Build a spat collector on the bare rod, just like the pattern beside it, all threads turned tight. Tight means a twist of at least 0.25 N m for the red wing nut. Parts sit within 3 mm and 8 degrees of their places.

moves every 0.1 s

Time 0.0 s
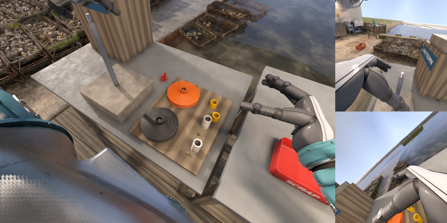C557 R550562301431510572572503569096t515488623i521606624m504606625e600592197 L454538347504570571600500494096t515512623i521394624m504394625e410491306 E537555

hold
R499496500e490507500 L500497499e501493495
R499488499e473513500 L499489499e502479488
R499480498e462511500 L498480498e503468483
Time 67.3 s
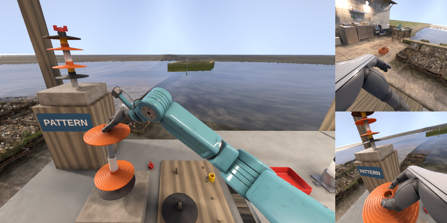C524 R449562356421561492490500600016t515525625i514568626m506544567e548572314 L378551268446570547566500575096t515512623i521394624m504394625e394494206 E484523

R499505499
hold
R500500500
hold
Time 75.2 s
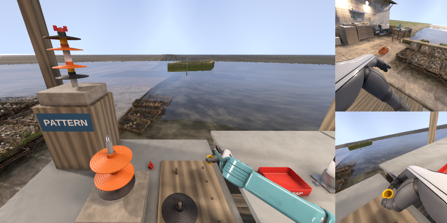C524 R549614379452563561579500561014t515526624i515567625m506544571e603596284 L378551268446570547566500575096t515512623i521394624m504394625e393494206 E484523

R461464492500483500500e498488513
R459466491500482500500
R458467491500481500500
R458467492500481500500
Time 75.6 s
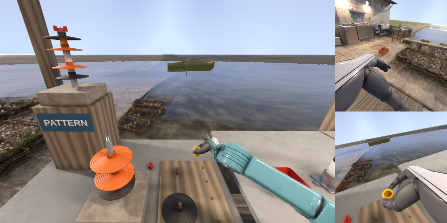C524 R531600375438563547560500580014t515526624i515567625m506544571e601592290 L378551269446570547566500575096t515512623i521394624m504394625e393494206 E484523

R459466492500481500500
R459466492500481501500e486486520
R458466492500481501500e484485521
R458466492500481500500
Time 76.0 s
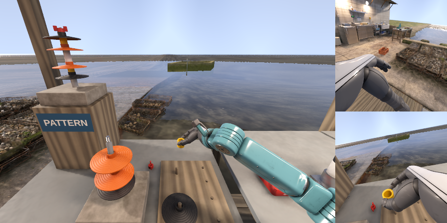C524 R512585371428563528536500593014t515526624i515567625m506544571e594586299 L378551269446570547566500575096t515512623i521394624m504394625e393494206 E484523

R458466492500482500500
R458466492500482500500
R458466492500482500500
R458466492500482501500
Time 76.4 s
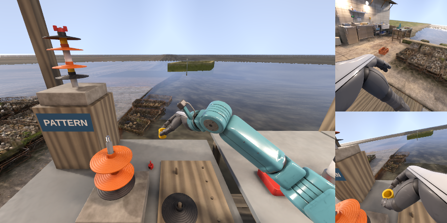C524 R494570367423564507509500600014t515526624i515567625m506544571e583579308 L378551268446570547566500575096t515512623i521394624m504394625e394494206 E484523

R456468492500482501500
R454473491500484500500
R451479490500487500500
R448488489500492500500e462486508
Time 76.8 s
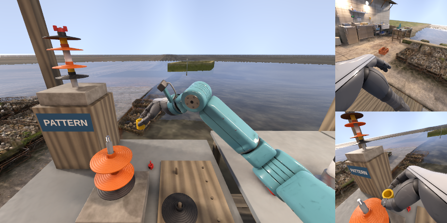C524 R474558362424564488485500599014t515526624i515567625m506544571e566572315 L378551268446570547566500576096t515512623i521394624m504394625e394494206 E484523

R447496488501496501500e462490504
R450502488
R456505489500500500500
R471509493
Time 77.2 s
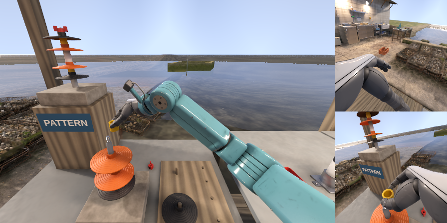C524 R452559357424564485481500598014t515526624i515567625m506544571e551569316 L378551269446570547566500576096t515512623i521394624m504394625e394494206 E484523

R485509497
R495507499500500501500
hold
hold
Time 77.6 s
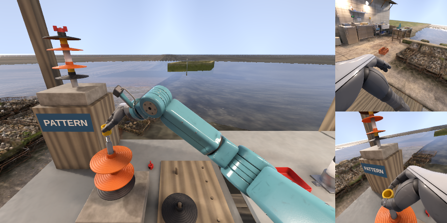C524 R448561356424563485481500598014t515526624i515567625m506544571e548570315 L378551269446570547566500575096t515512623i521394624m504394625e393494206 E484523

hold
R501505499
R501512499
R500517499
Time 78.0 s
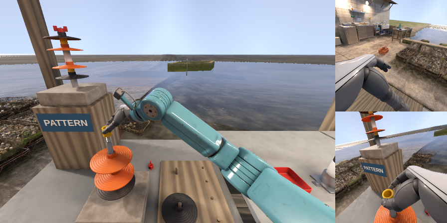C524 R448564356424563486481500598014t515526624i515567625m506544571e548572315 L378551269446570547566500575096t515512623i521394624m504394625e393494206 E484523

R499520499
R500522500
R500522500
R500524500
